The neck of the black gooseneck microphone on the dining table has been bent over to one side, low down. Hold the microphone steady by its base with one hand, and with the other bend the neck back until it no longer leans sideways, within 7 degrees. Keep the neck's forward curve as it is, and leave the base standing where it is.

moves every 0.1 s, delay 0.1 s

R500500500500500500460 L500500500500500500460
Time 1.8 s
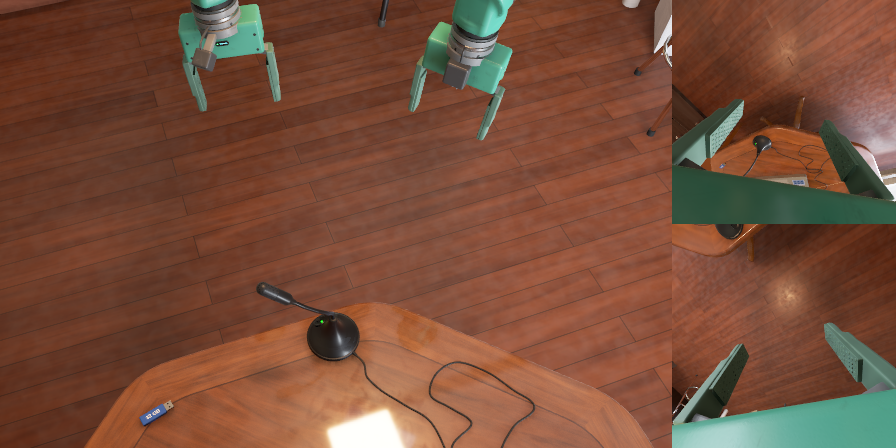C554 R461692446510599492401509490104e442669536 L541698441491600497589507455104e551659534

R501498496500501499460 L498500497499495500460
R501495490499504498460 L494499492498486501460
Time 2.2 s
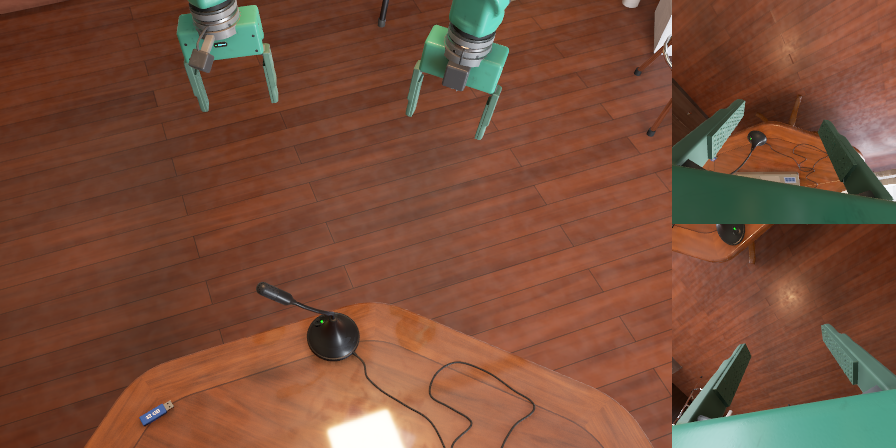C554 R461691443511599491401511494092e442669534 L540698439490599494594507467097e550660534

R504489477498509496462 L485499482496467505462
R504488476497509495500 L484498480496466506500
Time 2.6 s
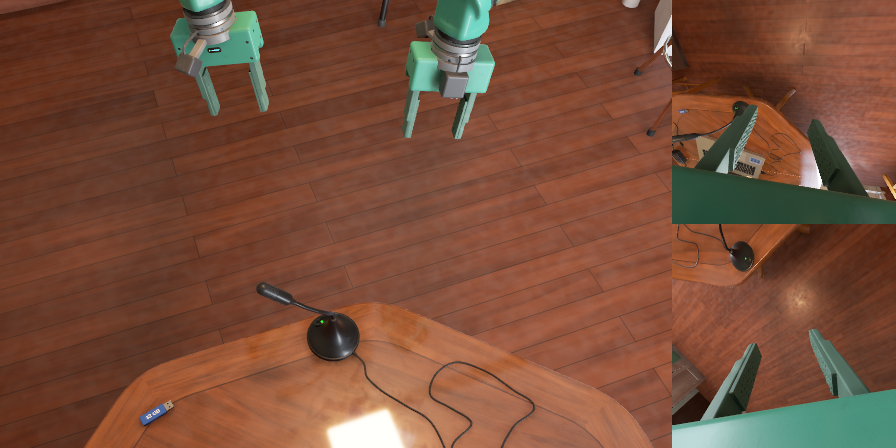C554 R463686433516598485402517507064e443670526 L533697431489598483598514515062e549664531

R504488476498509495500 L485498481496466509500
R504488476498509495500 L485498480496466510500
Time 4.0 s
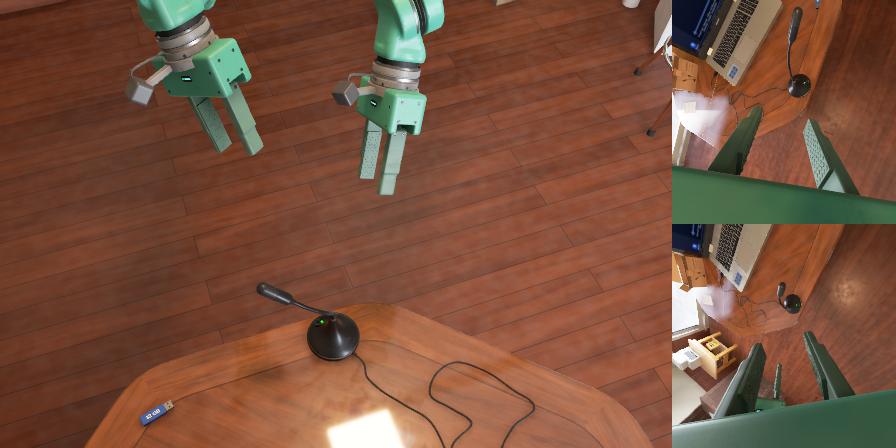C554 R469668397533589467426546549050e444667496 L511694402485582445458545579055e541670526

R504489476499509493500 L485497482497472522500
R504488476499509493500 L485497482498472523500
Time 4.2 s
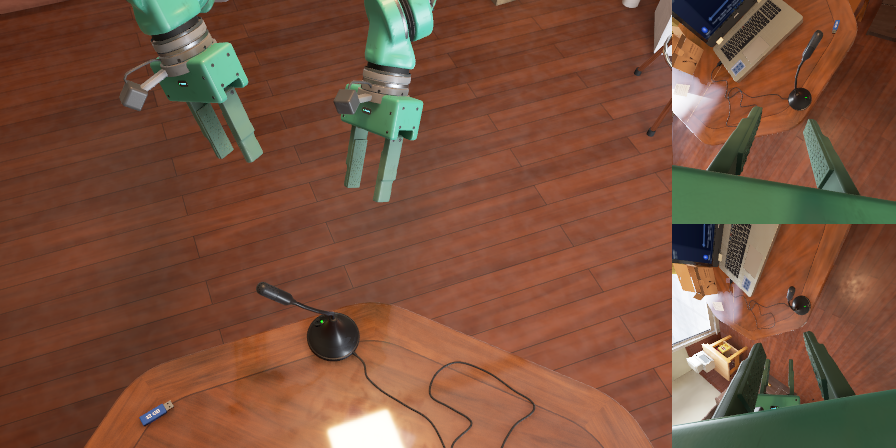C554 R469666392536587465432550553050e443666492 L507693398484578440436538566055e539670525

R504488477500508493500 L486497482498474523500
R503487476500508493500 L485496481497474524500
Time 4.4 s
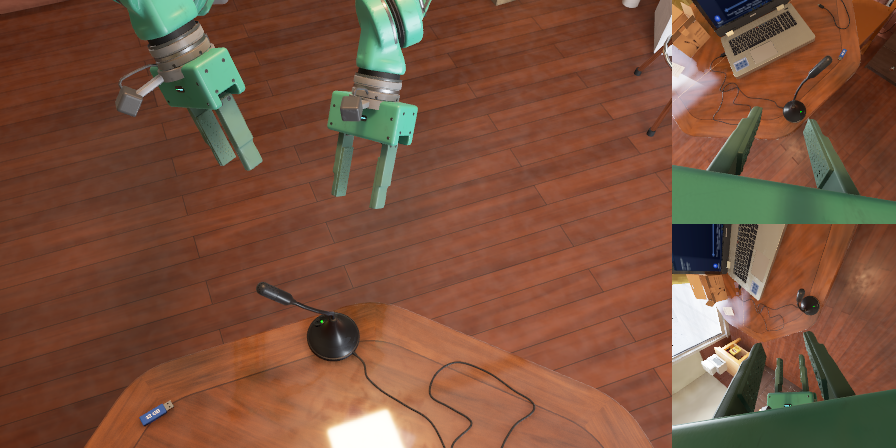C554 R470663387538585462438553557050e443665489 L504693394484575435418527551055e538670524

R502489479500507494500 L487498484498478522500
R502492484499506495500 L490498489498484517500
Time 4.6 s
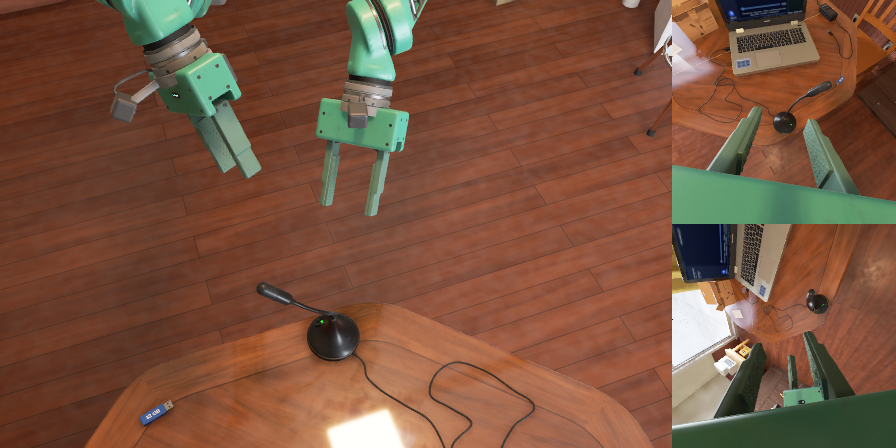C554 R471661382540583460444556561050e443662485 L501692390484570431407512534055e537669523

R502495491 L495498493499490511500
R501499497500501499500 L498500498
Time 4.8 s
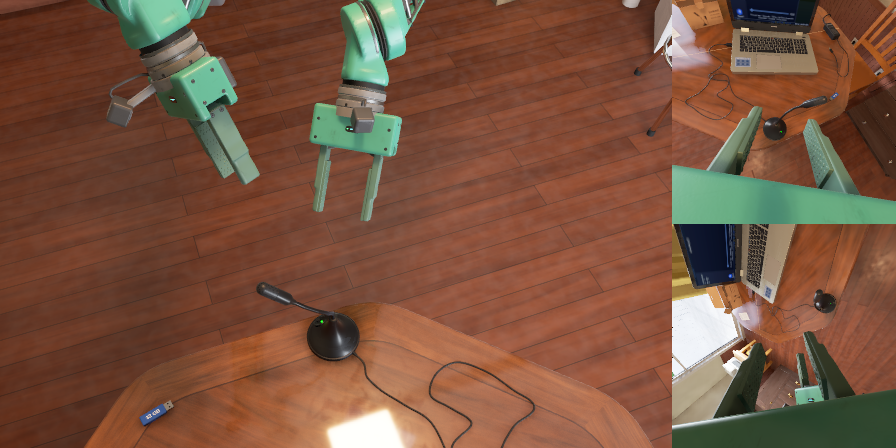C554 R472659379541581459448558563050e443661483 L499692388484568428403502524055e536669522

hold
hold
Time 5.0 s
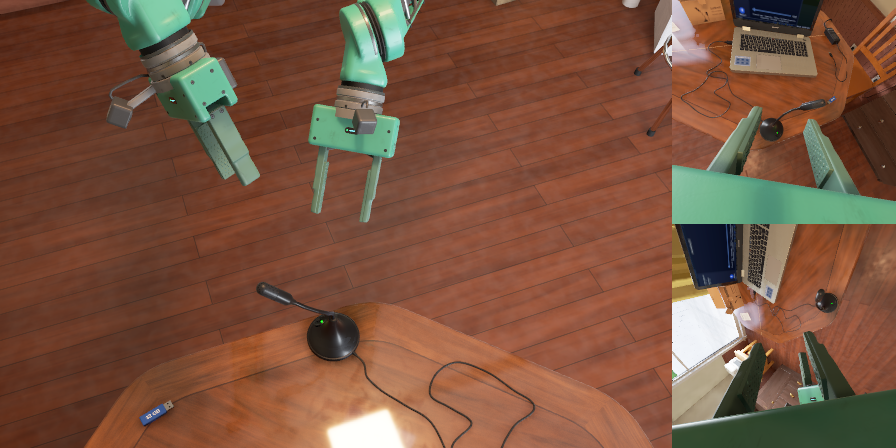C554 R472659378541581459449558563050e443661483 L499692388483568428403500522055e536669522

hold
R499501500 L500501500
R500506500e500505502 L500505500e500504501
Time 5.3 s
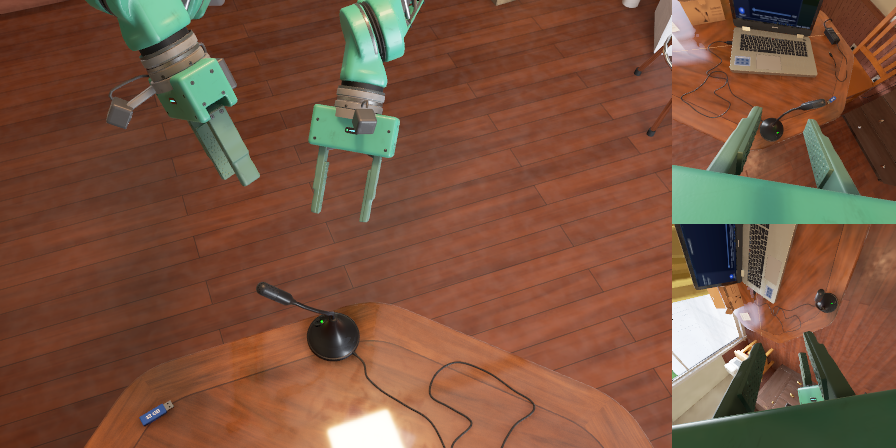C554 R472659378541581459449558563050e443661483 L499692388483568428403500523055e536669522

R500512500e500511502 L500512500e500510501
R500518501e500516502 L500519500e500515501
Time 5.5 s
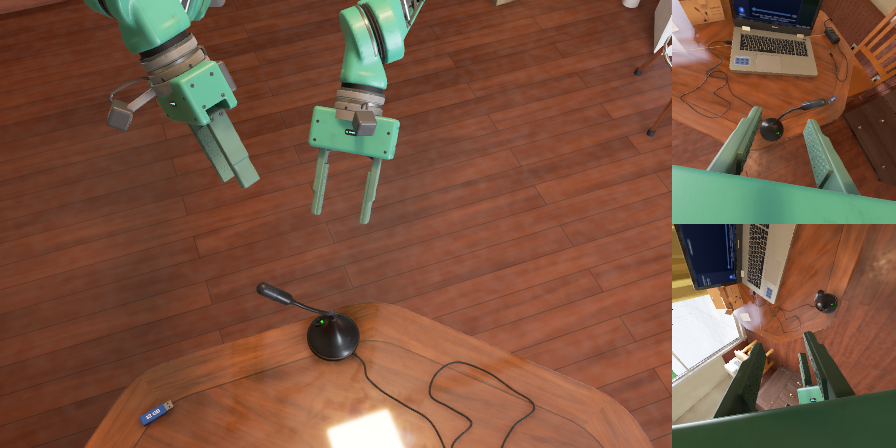C554 R472661378541581458449558563050e443661483 L499693388483568428403500523055e536670522

R500520500e500518502 L500521500e500517501
R500517500e500517501 L500517500e500516501
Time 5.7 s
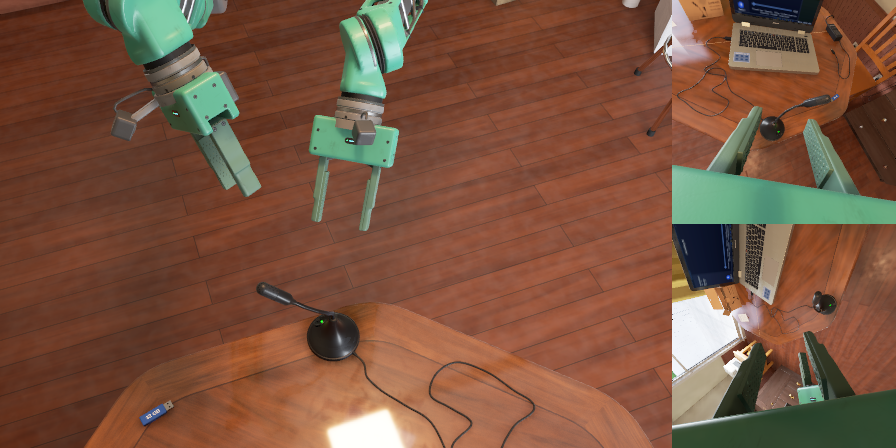C554 R471665378541581459449558563050e443665483 L499698388483568428403500523055e536673522

R500515500e500516500 L500515500e500515501
R500515500e500515500 L500515500e500515500
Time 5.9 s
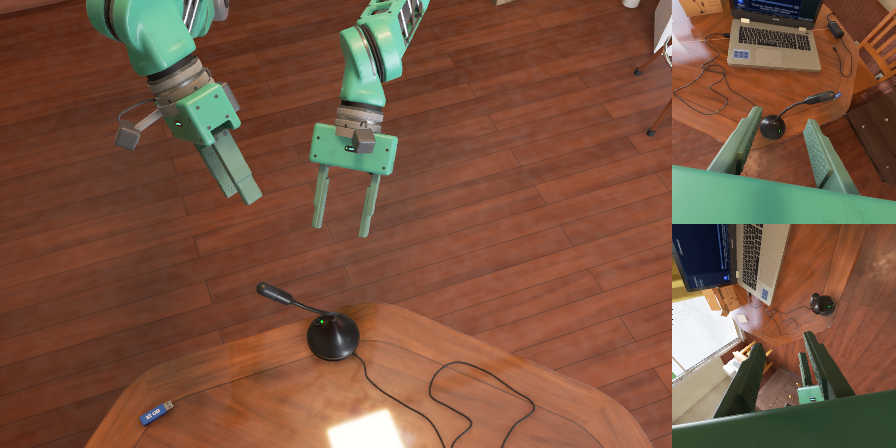C554 R472669378541581458449558563050e443668484 L499701388483568428403500523055e536676522

R500516500e500516501 L500516500e500516500
R500517500e500517501 L500517500e500517500
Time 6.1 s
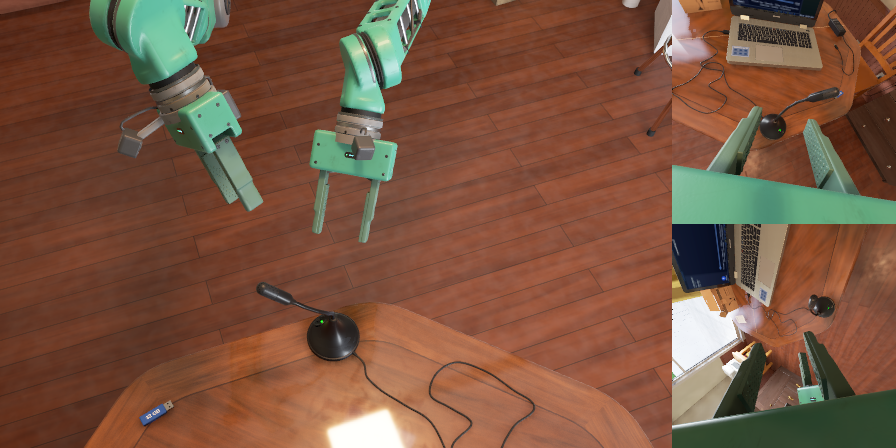C554 R471672378541581458449558563050e443672484 L499705388483568428403500523055e536679522

R500516500e500516500 L500515500e500516500
R500516500e500516500 L500515500e500515501
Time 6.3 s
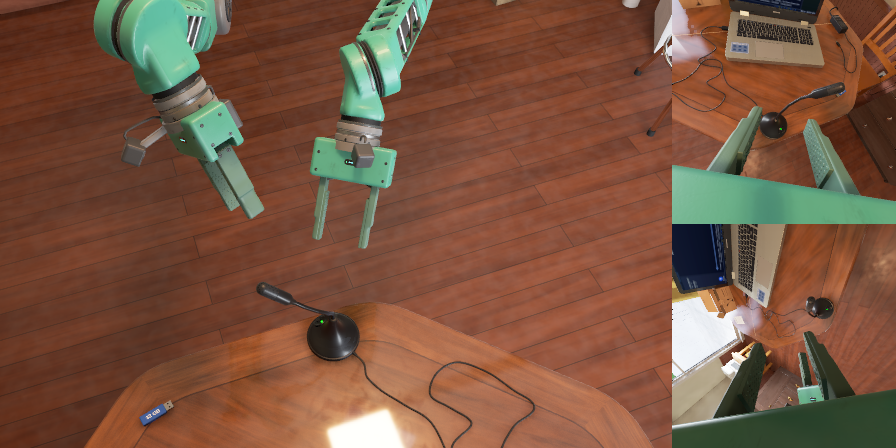C554 R471676378541581459449558563050e443675484 L499708388483568428403500523055e536683522

R500515500e500515500 L500515500e500515501
R500515500e500515500 L500516500e500515500
